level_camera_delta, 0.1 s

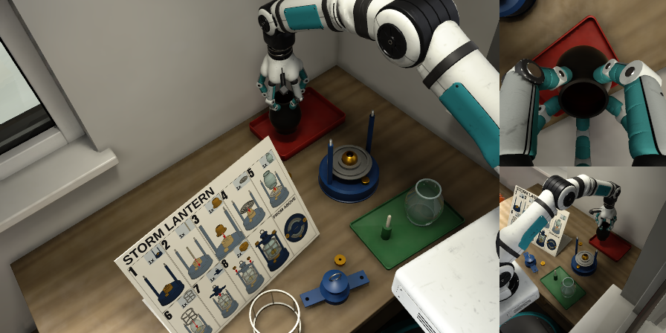R -14 891 922, 0 100 0, -61 0 80, 52, tips 0 -33 147, 31 -10 146, 20 28 146, -20 28 146, -31 -10 146. Base. Camera 1065, -9 78 61, 99 12 0

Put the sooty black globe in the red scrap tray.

R501530503500500500485t500514494i482506492m487485491r514485491l517506493
